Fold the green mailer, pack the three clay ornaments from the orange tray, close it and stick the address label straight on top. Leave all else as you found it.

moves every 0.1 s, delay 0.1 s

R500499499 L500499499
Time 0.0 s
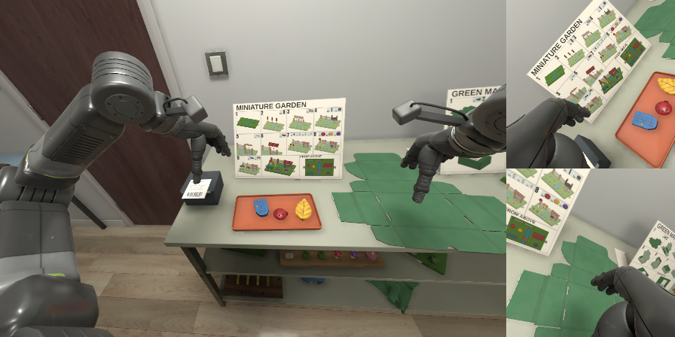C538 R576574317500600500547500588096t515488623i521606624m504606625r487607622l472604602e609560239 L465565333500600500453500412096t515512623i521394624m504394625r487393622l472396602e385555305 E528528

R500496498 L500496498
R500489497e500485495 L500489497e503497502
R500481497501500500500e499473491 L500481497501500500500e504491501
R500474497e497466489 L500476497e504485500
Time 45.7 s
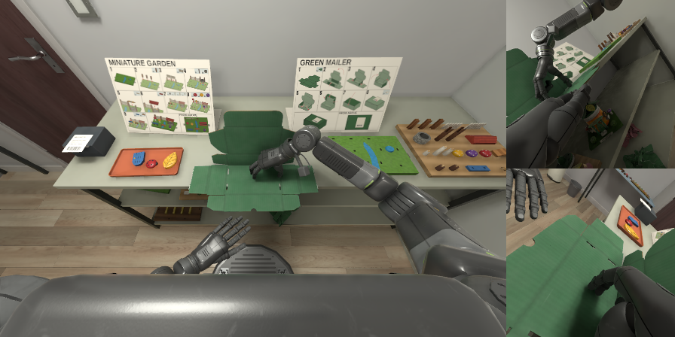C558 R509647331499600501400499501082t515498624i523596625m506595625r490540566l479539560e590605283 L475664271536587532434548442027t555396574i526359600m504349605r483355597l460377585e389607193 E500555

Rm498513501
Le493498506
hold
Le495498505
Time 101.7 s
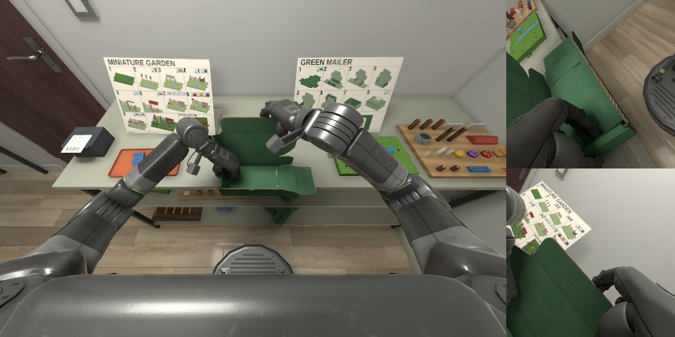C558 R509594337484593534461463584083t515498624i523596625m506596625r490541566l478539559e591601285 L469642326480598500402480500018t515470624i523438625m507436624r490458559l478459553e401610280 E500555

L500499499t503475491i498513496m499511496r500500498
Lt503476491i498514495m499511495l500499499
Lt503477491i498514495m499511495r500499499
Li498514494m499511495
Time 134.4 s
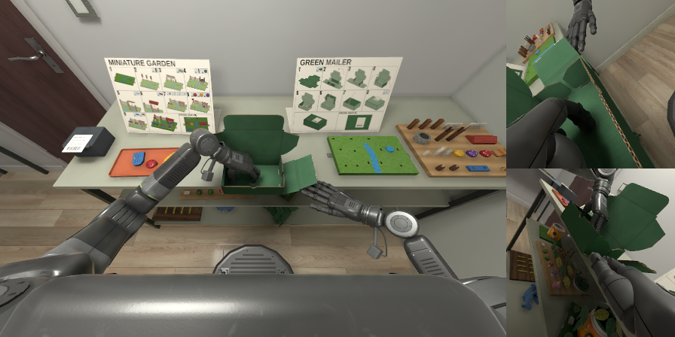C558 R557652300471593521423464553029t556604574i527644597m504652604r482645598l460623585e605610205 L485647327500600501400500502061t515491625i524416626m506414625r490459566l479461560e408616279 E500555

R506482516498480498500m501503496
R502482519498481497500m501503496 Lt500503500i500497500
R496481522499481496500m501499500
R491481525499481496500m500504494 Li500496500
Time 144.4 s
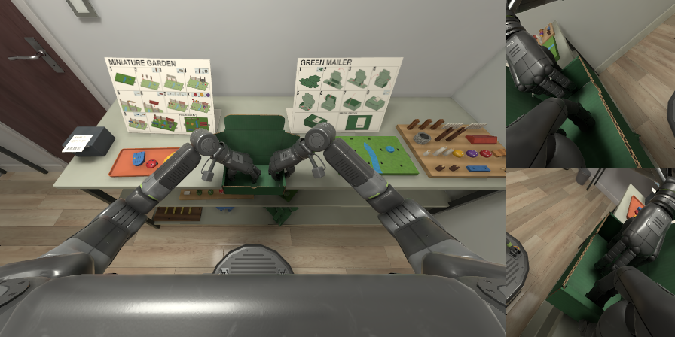C558 R521644327510599502401510501005t515533623i523554623m506554624r490544555l478542550e591612275 L486647327501600501400501502062t515491624i524414626m506414625r490459566l479461560e408616279 E500555

Lt502502501
R506513500 Lm500502502
Li500500501
R506512500
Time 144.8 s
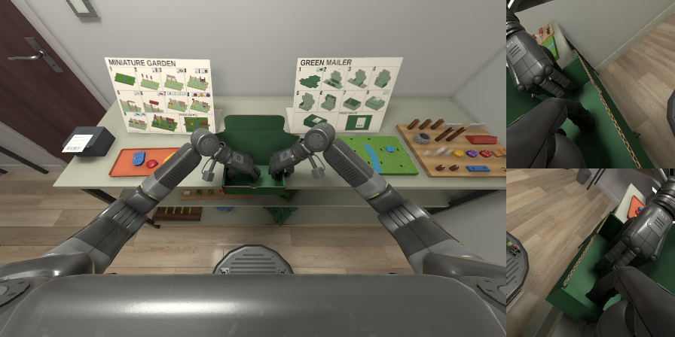C558 R521644327510599502401510501005t515533623i523554623m506553624r490543554l478542550e591612275 L486647327500600502400500502062t515492625i524414625m506414625r490459566l479461560e408616279 E500555

R505510500
R505506500 Lt502502500
R504503500
R503501500t501512497i500497499m500495498
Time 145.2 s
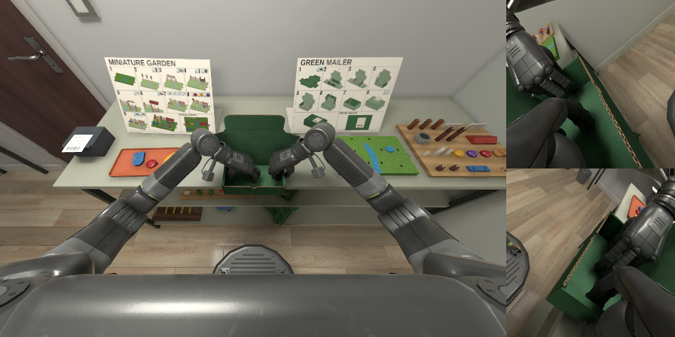C558 R521643326511599501401511501006t515533623i523554624m506554624r490544555l478542551e591612275 L486647327500600501400500502062t515492625i524415626m506414625r490459566l479461560e408616279 E500555

R502500500
hold
Ri499495499m499494498
Lt501502499
L496513499
Rt502512496m500493497 L496505499498500500500t501501499
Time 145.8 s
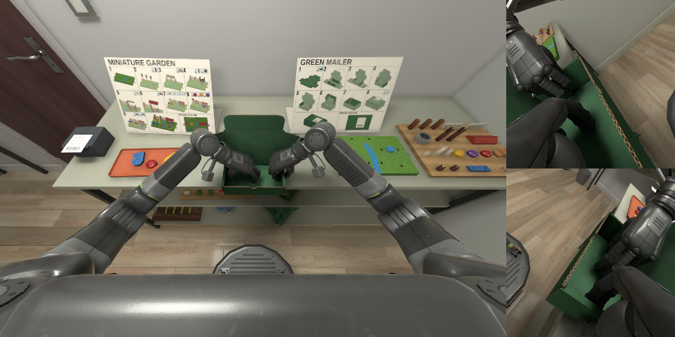C558 R521643326510599501401510502005t515534624i523554624m506554625r490543556l478542551e591612275 L486647326500600501400500502063t516493624i524415626m506415625r490459566l479461560e408616278 E500555

L497498499499500498500
L498496500499500499500
R502501502 L500497502t499499501m500501500
R502501511 L501498511m500499499
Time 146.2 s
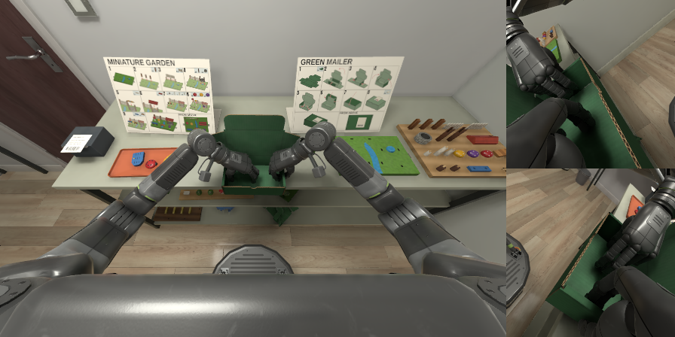C558 R521643326510599500401510502005t515534624i523554624m506553625r490543556l478542551e591611274 L485646326503600500400503502063t516493624i524414626m506415627r490459566l479461560e407616277 E500555

R501501522 L501499521500499500500
R501501528 L500499527m500499499
R500501529500499500500 L499500528
R500501527 L500500527
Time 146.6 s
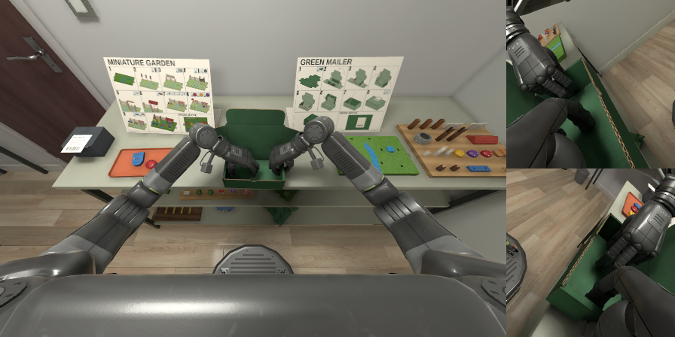C558 R522643335510599500401510502005t516533624i523554624m506553624r490543556l478542551e586609281 L485646335503600500400503501063t515492625i524414626m506414626r490459566l479461560e411614283 E500555

R500501524 L500499524
R501501515 L500499514
hold
L500502499501500501500
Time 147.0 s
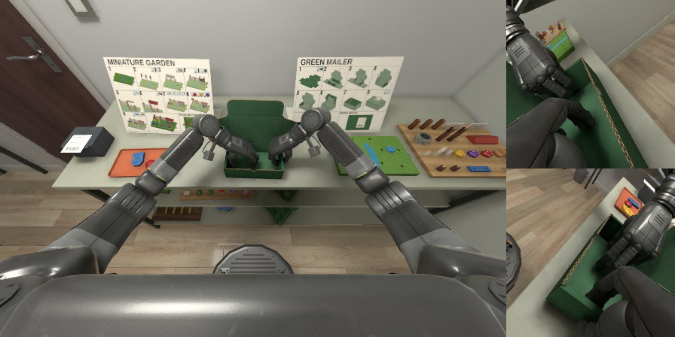C558 R522643343510600500400510501005t516533624i523554624m506553624r490543556l478542551e583607284 L485646343503600499400503501063t515492625i524414626m506414626r490459566l479461560e414611286 E500555

R500501499 L500505498501500502500
L500509498500500503500
L499513498500500504500
L498514499
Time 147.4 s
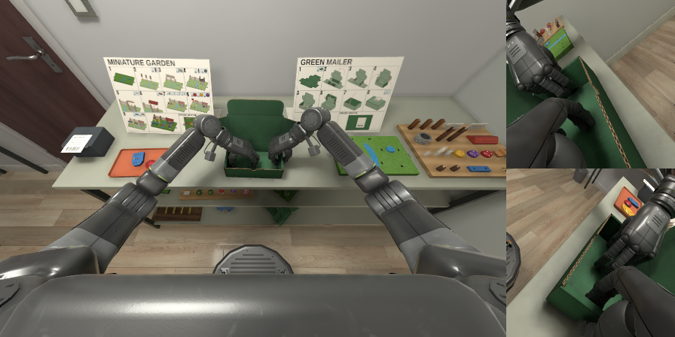C558 R522643344510599500401510501005t516533624i523554624m506553624r490543556l478542551e583607285 L486647343500600501400500501064t515493625i524415626m506415625r490459566l479461560e415611287 E500555

L498514498499500503500t500498500
hold
Lt499497500
Rt501510498i499497499m500496498
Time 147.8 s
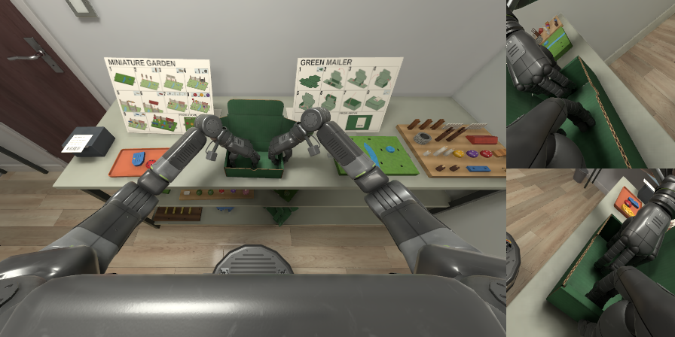C558 R522643344510599500401510501005t515533624i523554624m506553624r490543556l478542551e583608285 L486647344500600501400500501064t515494624i524415625m506415625r490459566l479461560e415611288 E500555

R500500501499502499500t500503499i500499499m500499499 Lt499496500m500498501
R500500502499504498500t500499500i500501500m500501500
R498500502i500501500m500501500
R497501502t500499500i500502500m500502500 Lt499495499i500499500
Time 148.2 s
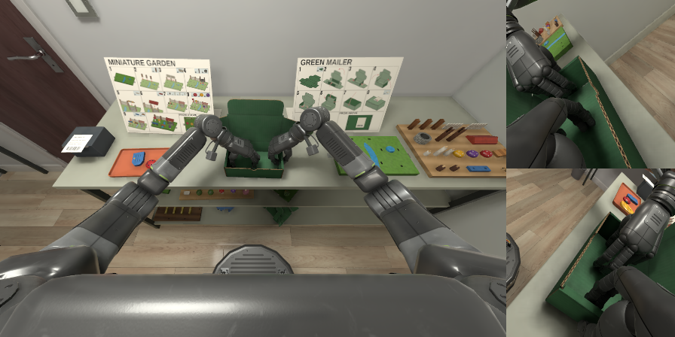C558 R521643344512599499401512504008t515531624i523555624m506554624r490543556l478542551e583607286 L486647344500600501400500501063t515493624i524415625m506415625r490459566l479461560e415611288 E500555

R496501501500501500500t500498500i500503500m500503500
R496500501t500495499i500508500m500507500r500499501l500499501 Lm501498501
R496496501t500491500i500512501m500514501r500498504 L497513498m501497502
R497493501t500491500i501511501l501498505 Lt500497501
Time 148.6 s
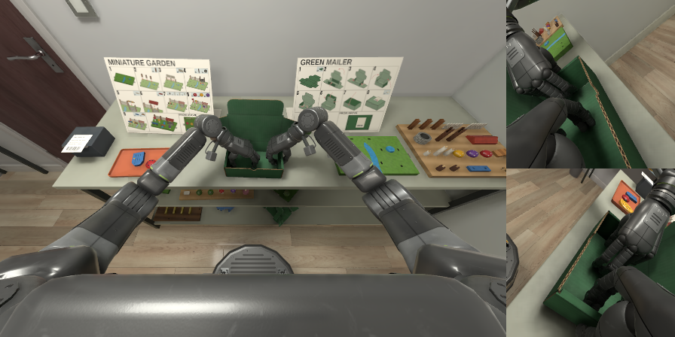C558 R520643344512599499401512505023t515524624i523563624m506562625r490542557l478541551e582607286 L486647344500600501400500501061t515491623i524415625m506415625r490459566l479461560e415611288 E500555

Rt500494500r500499507l501499504
R499498500t500501500 Lt500498501m500497502
Rt500504500i500501500r500500504l501499503 Lt500499501i499499501
hold
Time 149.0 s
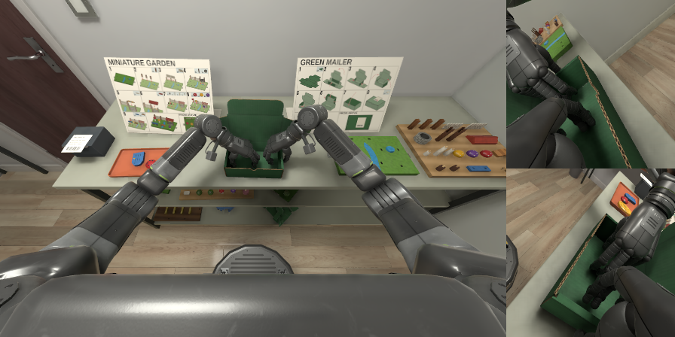C558 R519642344512599499401512505033t515521624i524569625m506570625r490541564l479539556e582607286 L486647344500600501400500501060t515490625i524415625m506415625r490459566l479461560e415611288 E500555

Rr500500502l500499502
Rl500500502 Lt500501500m500496501
Rt500502500
R501499501
hold
Lt501502500
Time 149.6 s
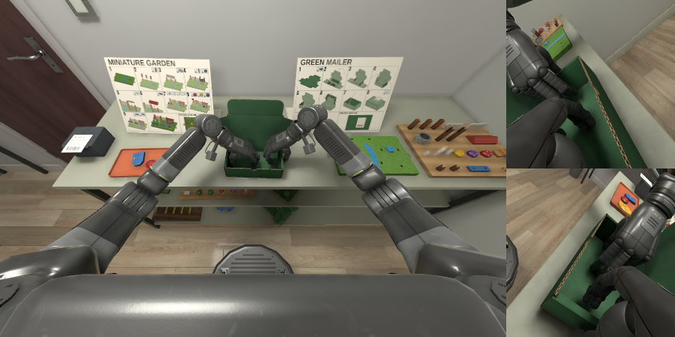C558 R520642344512599499401512505031t515523624i524570625m506570625r490541566l479539559e582607286 L486647344500600501400500501060t515490625i524415626m506415625r490459566l479461560e415611288 E500555

R500500500t499501500
Lt501503499i500498499
R503493500t499500500i500496500m500495500
R507480499500500501500t500499500 Lt501503500
R514468498500500503500t500501500i500498500m500499500 Lt501503500m500495502
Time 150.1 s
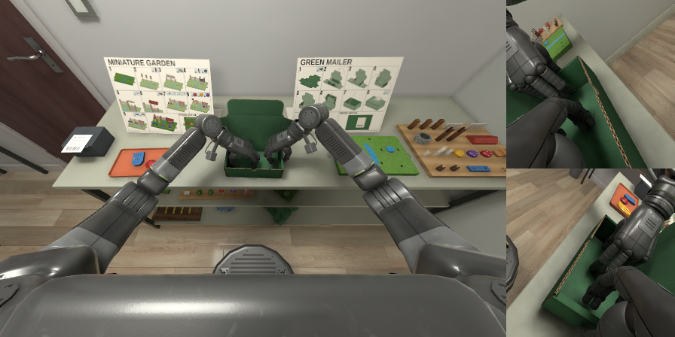C558 R521638344511599499401511505028t515524624i524567625m506566625r490541566l479539559e583606286 L486647343500600501400500502061t515491624i524415625m506415625r490459566l479461560e415611288 E500555

R520462498500501506500t501509499i500498500m500498499r500500499
R531467499501502510500t500502500m500499500r500499500 Lt501504500
R544481499501503515500t500502500i500499500m500498500 Li499498501
R554491501501504518500t501508498i499495499m500495499r500500498l500501499 Lt501504501
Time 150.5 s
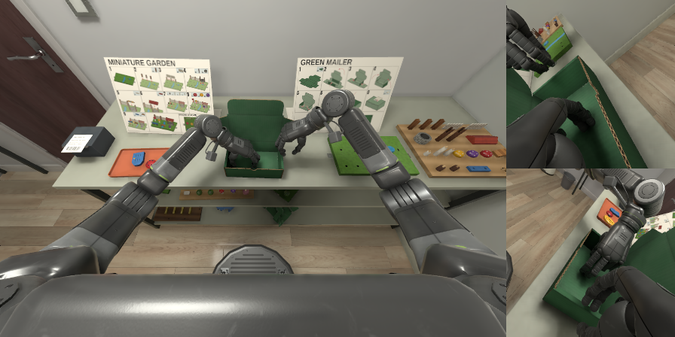C558 R533625343497600501400497508022t515527624i524565625m506565625r490540566l479539559e594603281 L486647344500600501400500502061t515491624i524415625m506415625r490459566l479461560e415611288 E500555

R555495503501505519500t500501500i500499500m500501500r499500500l500500501 Lt501504501
R546495514501505518500t500503500i500498500m500499500l500500501 Lm501495502
R533496532502506517500t499497501i501502500m500502500r500500501 Lm501494502
R519496546502506515500i500502500m500501500 Lt500501500
